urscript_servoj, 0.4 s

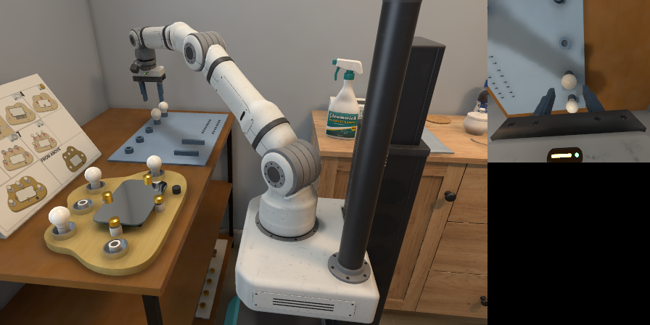R joints 41 50 46 -6 80 -129, 593 -486 897, 0 -12 -99, 100 -1 0, 54. Torso joints 320. Base. Camera 80 702 1261, 12 -88 -46, -99 -13 0
servoj([0.7103, 0.8746, 0.7943, -0.0963, 1.3951, -2.2586])
rq_move(130)
set_torso([0.320])
set_base([0.000, 0.000, 0.0000])

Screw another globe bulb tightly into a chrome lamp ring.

servoj([0.7195, 0.8894, 0.8071, -0.0884, 1.3507, -2.3189])
